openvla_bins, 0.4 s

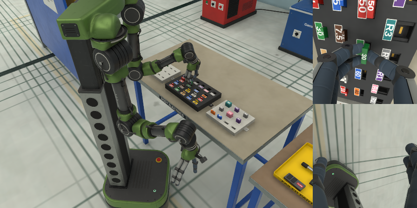R 130 314 1148, -13 95 29, -67 13 -73, 126, tips 0 -75 146, 12 74 147, -12 74 147. L 219 -146 1675, -8 82 57, 79 -29 53, 1, tips 0 9 143, 12 -9 146, -12 -9 146. Base. Camera 1080, -7 -75 -66

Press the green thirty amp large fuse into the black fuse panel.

128 128 128 128 128 128 255 128 128 128 128 128 128 128 128 128 127 141 140 128 128 128 0 128 128 129 128 128 128 128 129 127 128 128 128
